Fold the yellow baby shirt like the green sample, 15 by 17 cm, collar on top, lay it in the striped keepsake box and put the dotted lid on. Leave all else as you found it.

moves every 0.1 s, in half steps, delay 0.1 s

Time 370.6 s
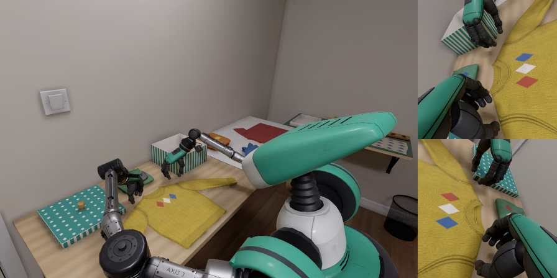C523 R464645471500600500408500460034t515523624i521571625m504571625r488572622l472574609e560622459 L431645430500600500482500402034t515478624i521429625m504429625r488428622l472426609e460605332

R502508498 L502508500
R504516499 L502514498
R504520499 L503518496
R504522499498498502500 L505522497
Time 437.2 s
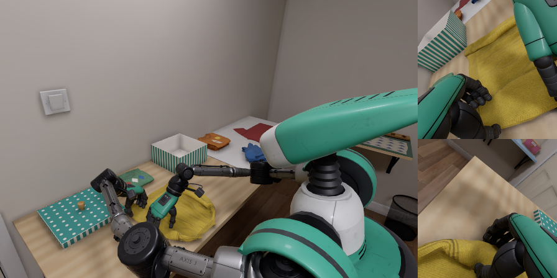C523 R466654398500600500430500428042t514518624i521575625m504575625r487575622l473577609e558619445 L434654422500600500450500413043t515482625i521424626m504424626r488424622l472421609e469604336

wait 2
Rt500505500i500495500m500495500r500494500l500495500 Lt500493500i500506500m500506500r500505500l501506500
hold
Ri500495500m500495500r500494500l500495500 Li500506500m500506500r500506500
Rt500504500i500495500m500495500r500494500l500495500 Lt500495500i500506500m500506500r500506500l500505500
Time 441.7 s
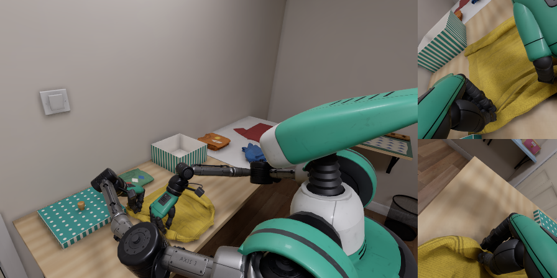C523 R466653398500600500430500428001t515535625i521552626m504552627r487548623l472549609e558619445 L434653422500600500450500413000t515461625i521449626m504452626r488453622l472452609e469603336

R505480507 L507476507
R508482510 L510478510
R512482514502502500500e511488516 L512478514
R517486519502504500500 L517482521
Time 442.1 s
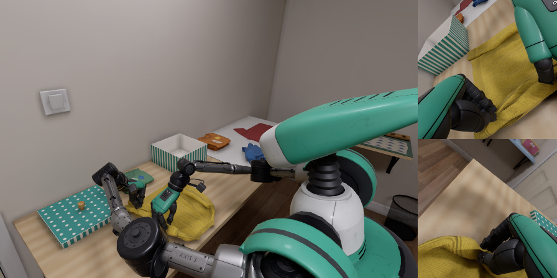C523 R467650399500600500430500428001t515536625i521552626m504552627r487548623l472549609e559618447 L436649423500600500450500414000t515461625i521449626m504453626r488453622l472452609e468600337

R519486522500506500500 L522482526
R521488522500506500500 L523484528
R519490522500506500500 L520486526
R515492517500506500500 L515490519
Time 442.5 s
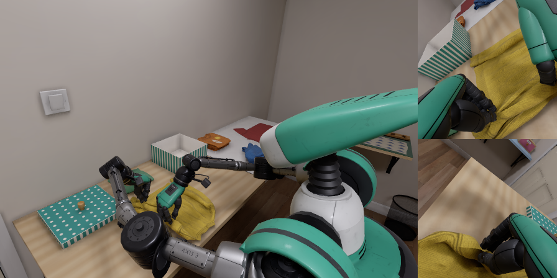C523 R471647404500600501427500431001t515536625i521552626m504552627r487548623l472549609e563617450 L440646429500600500450500414000t515461625i521449626m504453626r488453622l472452609e469599340

R512494512 L510494512
hold
L502498502
hold
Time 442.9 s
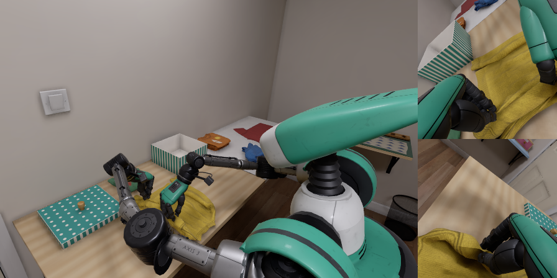C523 R473646406500600500426500433001t515536625i521552626m504552627r487548623l472549609e566617452 L442645431500600500450500414000t515461625i521449626m504453626r488453622l472452609e470598342

R500500500
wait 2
R504500503500502500500 L504500503
R507502505 L507502507
R510504512500504500500 L512502514
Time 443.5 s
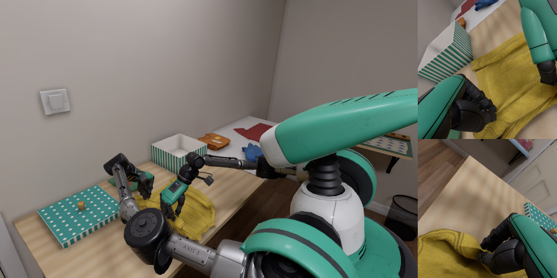C523 R473647407500600500425500433001t515536625i521552626m504552627r487548623l472549609e566617452 L442645432500600500450500414000t515461625i521449626m504453626r488453622l472452609e471598342

R514504515500506500500 L515504519500502500500
R517504519500508500500 L520504524
R519506522500508500500 L522504526500502500500
R521506522500506500500 L521504528500502500500
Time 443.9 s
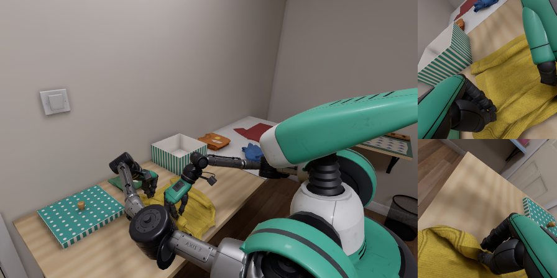C523 R476648409500600500423500436001t515536625i521552626m504552627r487548623l472549609e570618454 L445645435500600500449500414000t515461625i521449626m504453626r488453622l472452609e472599345

R521506522500506498500 L521504528
R519506520500506498500 L520504526500502500500
R517506517500506500500 L517504521
R512504512500506500500 L513502517500502500500
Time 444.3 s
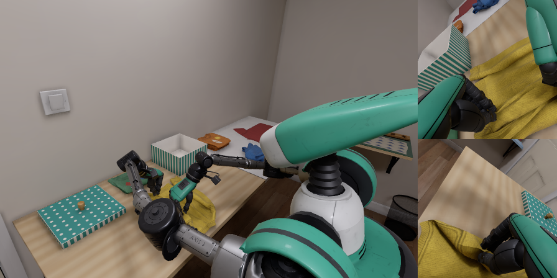C523 R480649414500600500420500440001t515536625i521552626m504552627r487548623l472549609e575618457 L450647441500600500447500415000t515461625i521449626m504453626r488453622l472452609e476598351

R509502508 L508500510
L503500505
R502500500
hold
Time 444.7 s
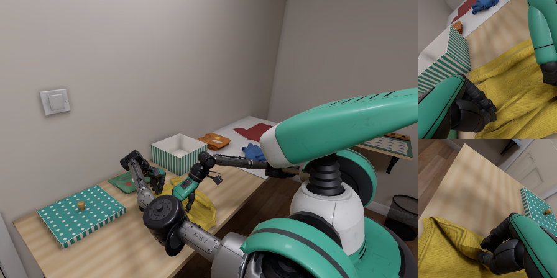C523 R482650416500600500419500442001t515536625i521552626m504552627r487549623l472549609e578619458 L451647443500600500447500415000t515461625i521449626m504453626r488453622l472452609e478598353

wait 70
L500494498
R498500498 L498490498
R497500495500498500500 L497486495
R495502493498496500500 L497486495
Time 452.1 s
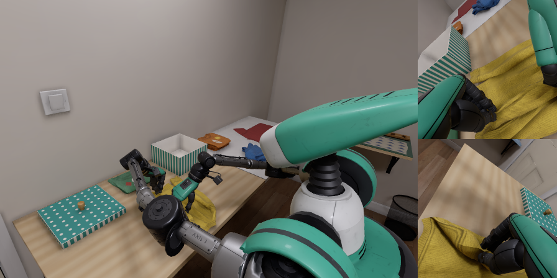C523 R481650416500600500419500442001t515536625i521552626m504552627r487549623l472549609e577619457 L451646443500600500447500415000t515461625i521449626m504452626r488453622l472452609e477598353

R494502491498494500500 L495486493
R492502488500494500500 L494490491
R492502488500494500500 L492494488
R492502488500494500500 L492498486
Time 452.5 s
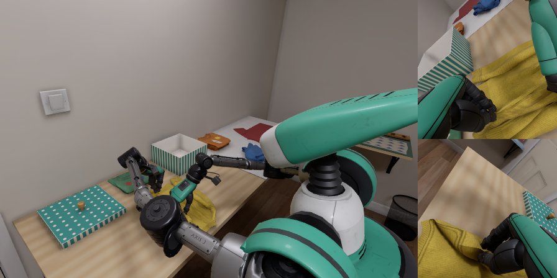C523 R480650414500600500421500439001t515536625i521552626m504552627r487548623l472549609e575619456 L450644442500600500447500415000t515461625i521449626m504452626r488453622l472452609e476597352

R492502488500494500500 L491500484
R492502488500494502500 L489500482
R494502491500496502500 L489498482
R495502493500496500500 L489498482
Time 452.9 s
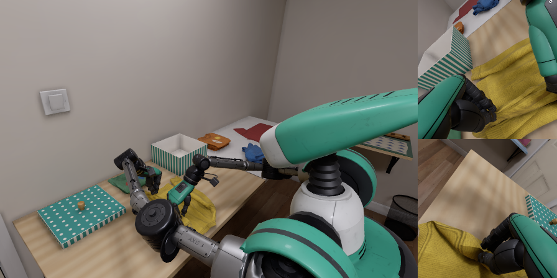C523 R478651412500600499424499435001t515536625i521552626m504552627r487548623l472549609e573619455 L448644438500600500447500415000t515461625i521449626m504452626r488453622l472452609e474598349

R497500493 L490498486
R497500495500498500500 L494500491
L497500493
hold
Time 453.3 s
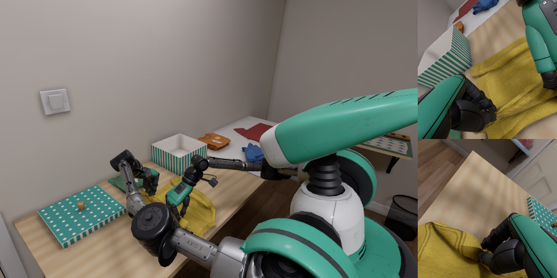C523 R477651411500600499425500433001t515536625i521552626m504552627r487548623l472549609e572619454 L446644436500600500447500415000t515461625i521449626m504452626r488453622l472452609e473598347

hold
hold
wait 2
R502500500498500502500
R502500500493500505500 L500502500
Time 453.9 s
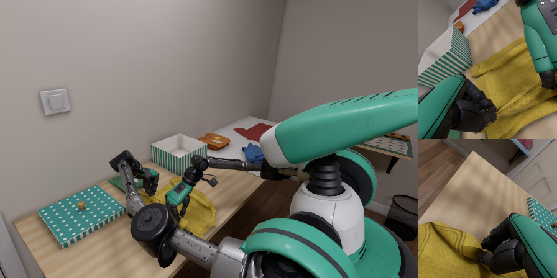C523 R477651411500600499425499433001t515536625i521552626m504552627r487548623l472549609e572619454 L446644436500600500447500415000t515461625i521449626m504452626r488453622l472452609e473598346

R500498500488500508500 L500506502500500502500
R500498498486500512500 L500508502
R500500500481500515500e530516505 L500510500
R502502500477500516500 L500512500
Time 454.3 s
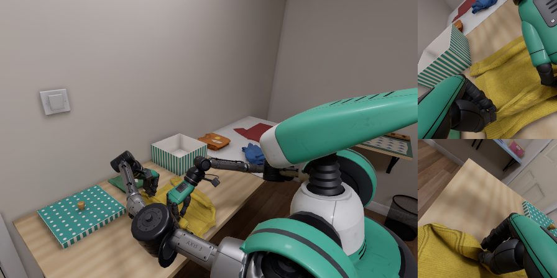C523 R477651410493599491426489434001t515536625i521552626m504552627r487548623l472549609e575622455 L446645436500600500447500415000t515461625i521449626m504452626r488453622l472452609e473599346

R502500500475498518500 L500512500
R502500500474500520500 L500512500
R500500498476500520500 L500512500
R500502498476500518500 L500512500
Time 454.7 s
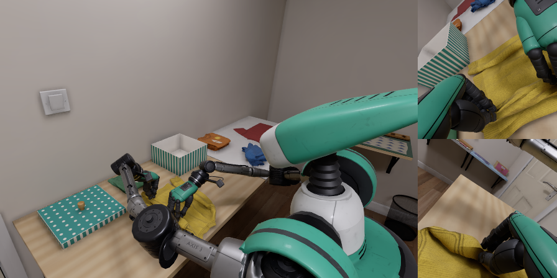C523 R477651410480594474429467438001t515536625i521552626m504552628r487548623l472549609e582627454 L446648436500600500447500415000t515461625i521449626m504452626r488453622l472452609e473600347

R500502500479500517500 L500510500e500498500
R500502502481500515500 L500508500
R500500500486500510500 L498504500
R500500498491500506500i497473486 L500504500
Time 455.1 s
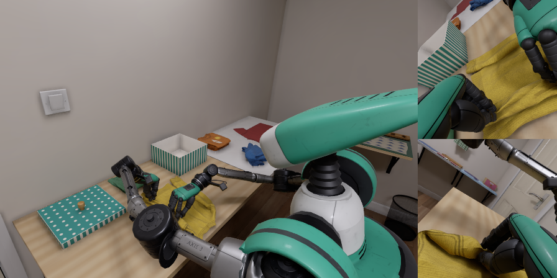C523 R476651409469587461434451443001t515537625i521553626m504552628r487548623l472549609e587633452 L446650436500600500447499415000t515461625i521449626m504453626r488453622l472452609e474600347

hold
Rm502482490
hold
Ri496473486
Rt506544475
Rt504532484i497483492m502491493r500504500l499505501
Rt501507496i499502498m501508499r500511500l498514501
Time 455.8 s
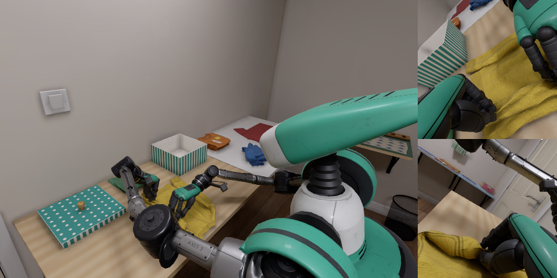C523 R476651409467585458435448445001t515537625i522553626m503552628r487548623l472549609e588635451 L446650436500600500447500415000t515461625i521449626m504453626r488453622l472452609e474600347

Rt499489500i498515499m501515498r499519500l500520500
Rt500484501i495519500m500514499r500514499l501516500
Rt500481501i497518499m500512498r501508499l501508499
Rt500492500i499507500m500505499r501506499l501505499
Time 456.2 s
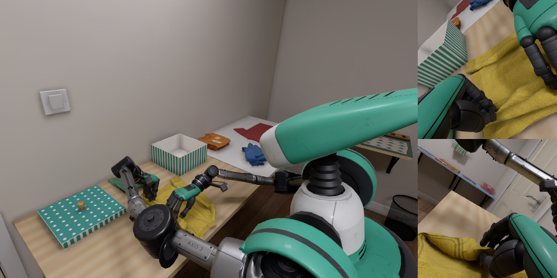C523 R476651409467585458435448445019t515531624i522564625m504565626r486565622l471567610e588635451 L446650436500600500447500415000t515461625i521449626m504453626r488453622l472452609e474600347

Rt500498500r501504500
Rt500502500i500498500
hold
Rt500501500i500499500
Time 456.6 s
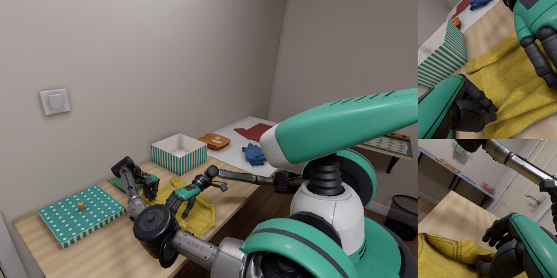C523 R476651409467585458435448445032t515524624i521570625m504570625r488570622l472572609e588635451 L446650436500600500447500415000t515461625i521449626m504453626r488453622l472452609e474600347

R502498500
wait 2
R502498500
R502494502
R503492505
R506490509502500498500
R510488512
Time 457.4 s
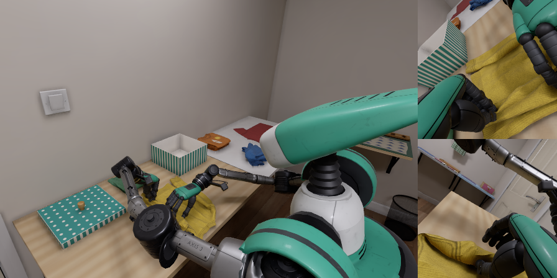C523 R477650410468585458435448445032t515524624i521570625m504570625r488570622l472572609e588634451 L446650436500600500447500415000t515461625i521449626m504453626r488453622l472452609e474600347

R512484514505500497500
R513484517505500497500
R515484517505500495500
R515484517505500495500
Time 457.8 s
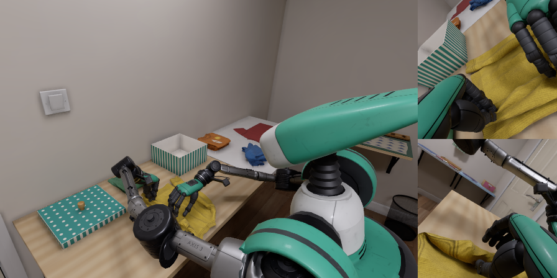C523 R479647413469587461434451443032t515524624i521570625m504570625r488570622l472572609e590632453 L446650436500600500447500415000t515461625i521449626m504453626r488453622l472452609e474600347

R517482521507500493500
R516480523512502492500
R520476526514502488500
R522474526517502487500
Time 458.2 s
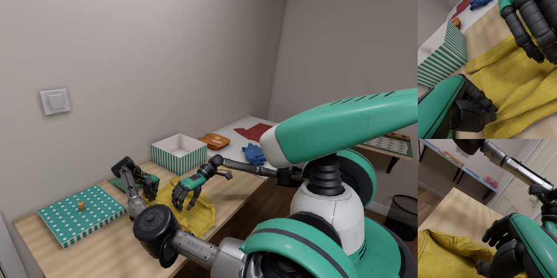C523 R482644417473590466431457441032t515524624i521570625m504570625r488570622l472572609e591628456 L446650436500600500447500415000t515461625i521449626m504453626r488453622l472452609e474600347

R523476528517502485500
R520478526515504486500
R515482519512502490500
R512488512509502494500
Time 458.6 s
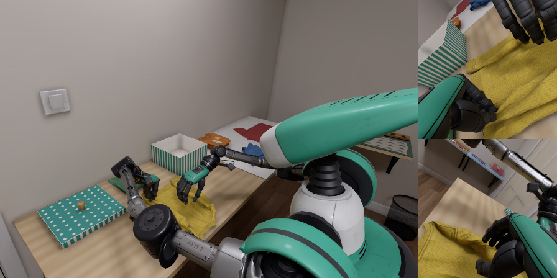C523 R487639423482596477426471439032t515524624i521570625m504570625r488570622l472572609e592622460 L446650436500600500447500415000t515461625i521449626m504453626r488453622l472452609e474600347

R507494505
R502496502502500498500
hold
hold
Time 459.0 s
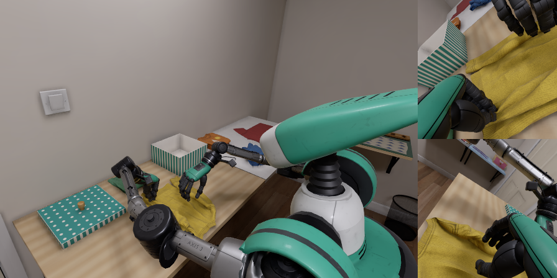C523 R489638425485597481425476438032t515524624i521570625m504570625r488570622l472572609e592620461 L446650436500600500447500415000t515461625i521449626m504453626r488453622l472452609e474600347

hold
hold
R503498505t500494500i500506500m500505500r500506500l500506500e505492505 Lt505460477i497523488m501509494r500497500l499497500
R508496514500502498500 L500498500t502483492i499505497m500494499r499488501l498489502
R512494526 L500498500502500500500t500513499i500483500m500477500r499477502l499477501
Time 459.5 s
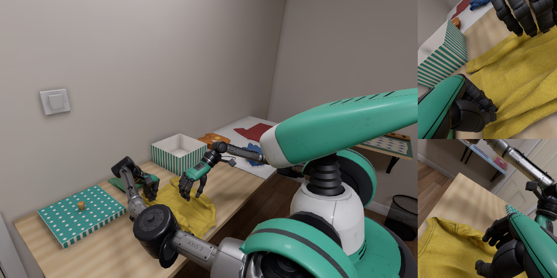C523 R489638425485597481425476438033t515523624i521571625m504571625r488571622l472574609e592619461 L446650436500600500447500415000t515461625i521449626m504453626r488453622l472451609e474600347

R516490535502502498500 Lt500523500i499478500m500473501r500478500l500476500
R518490546503504496500 L500498500t500528500i499478499m501478500
R521488552503506494500 L502496502t499516500i500486499r501491498l501491499
R521488554505504495500 L502496502t500505500r500493499l502495499
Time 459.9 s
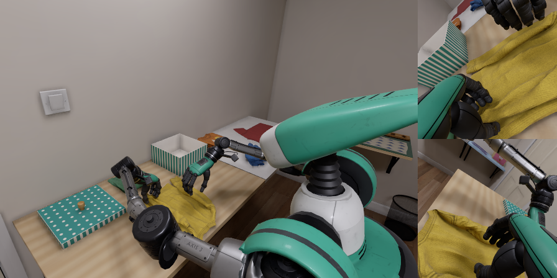C523 R493636434487598483423479440043t515518624i521576625m504575625r488576622l472578609e596617463 L446650436499600501447500415041t515482624i521426625m504425625r487428622l471425610e473600347

R519488556505504495500 L502496500i500498500
R513488553505504497500 L502488500r500498500
R507488550505504497500 L504476501t500499500l500499500
R501492543505502495500 L508464501
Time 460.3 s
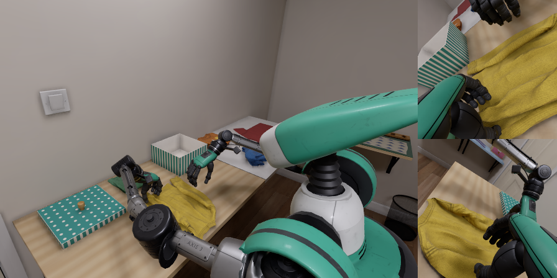C523 R496634444489598486421483441043t515518624i521576625m504575625r488576622l472578609e599614464 L446649437500600501447500415046t515484624i521423625m504423625r487423621l473421609e473600347

R494494535505502495500 L512458500
R485498528505500495500 L514460500
R479498525505500497500 L516466501
R475502524505500497500 L520476500
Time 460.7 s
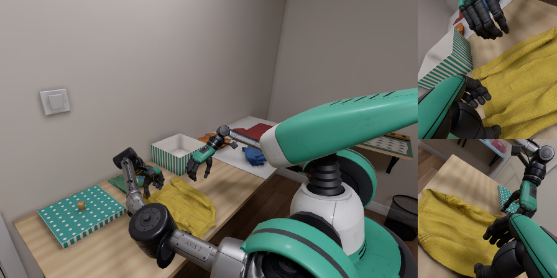C523 R494633453493599489420488442043t515518624i521576625m504575625r488576622l472578609e596612465 L448641437499600501447500415045t515483624i521423625m504423625r487423621l473421609e472597345

R473502526505500497500 L527484499
R471504527507500495500 L535490496
R468504529507500495500 L540490491e485502469
R468504529507500497500 L546490490500498498500e486500465
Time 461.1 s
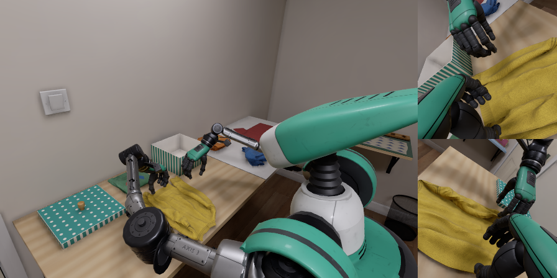C523 R490634458495600492419492441043t515518624i521576625m504575625r488576622l472578609e588611464 L453638437499600500447500415045t515483624i521423625m504423625r487423621l473421609e470597341

R468506529507500497500 L553492489
R470506529507500497500 L557494490
R473508528505500497500 L557496490500498500500
R475508524505498497500 L556494494
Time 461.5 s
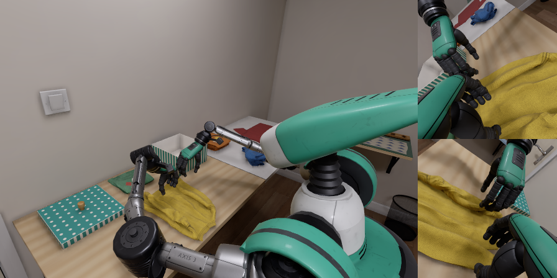C523 R483635465499600497419497441043t515518624i521576625m504575625r488576622l472578609e580608462 L465636434500600501448500415045t515483624i521423625m504423625r487423621l473421609e467598335

R476508520504498499500 L554496495
R481510517504500499500 L549496498500498498500
R485510514 L546498502
R489514506502498500500 L544500506500498500500
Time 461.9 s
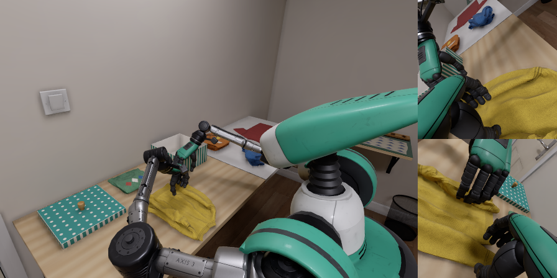C523 R478638469501600499420500440043t515518624i521576625m504575625r488576622l472578609e573606460 L476635433500600501450501414045t515483624i521423625m504423625r487423621l473421609e466599331

R487520502 L543506510e501496508
R484526497 L544510516500498500500e502496513
R485530495500498500500 L546514518
R487526494 L546518518500498500500
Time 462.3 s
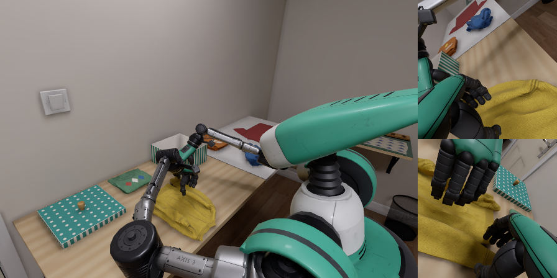C523 R475642470500600500420500439043t515518624i521576625m504575625r488576622l472578609e569606458 L485637436500600501451500413045t515483624i521423625m504423625r487423621l473421609e466599332

R491518494 L546522518500498500500
R496508497 L543522520
L539522519500498500500
L536520516
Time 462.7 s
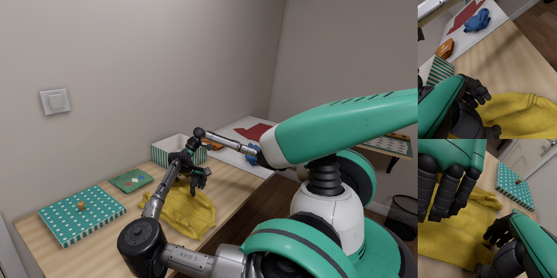C523 R474645469501600500421500439043t515518624i521576625m504575625r488576622l472578609e567608457 L493641439500600501452500413045t515483624i521423625m504423625r487423621l473421609e468601336

L530518513500498500500
L523512510
L513508506
L506504503
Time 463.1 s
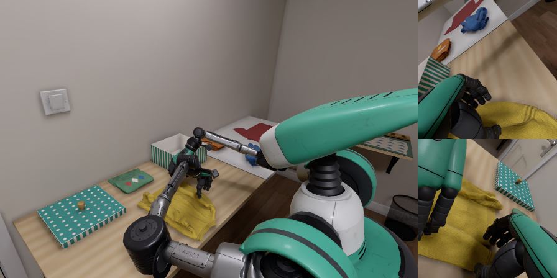C523 R474645469500600500421500439043t515518624i521576625m504575625r488576622l472578609e567608457 L500645442499600500453500412045t515483624i521423625m504423625r487423621l473421609e470602340

hold
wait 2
R500502498 L502502498
R500508498 L502508498500502498500
R500514500500498500500e502498500 L502514500500506498500
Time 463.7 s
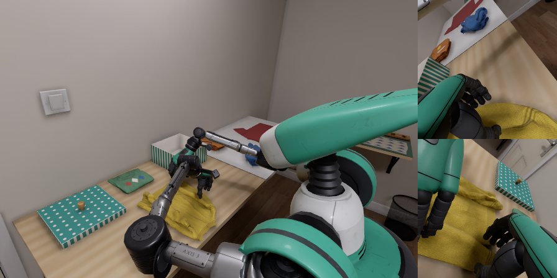C523 R474646469500600500421500439043t515518624i521576625m504575625r488576622l472578609e567608457 L500645442499600500453500412045t515483624i521423625m504423625r487423621l473421609e470603340

R500518500 L502518500500508500500
R500520500 L502522500500508500500
R502526498 L502524498500508500500
R500524500500498502500 L502524498500510500500
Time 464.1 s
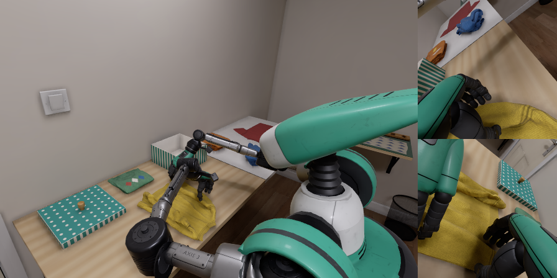C523 R474649469500600500422500438043t515518624i521576625m504575625r488576622l472578609e568608457 L501648442500600500449500414045t515483624i521423625m504423625r487423621l473421609e471605341

R500520500 L502520500500508500500
R500516498 L502516500500506500500
R500510498 L504510501500504500500
L502504498
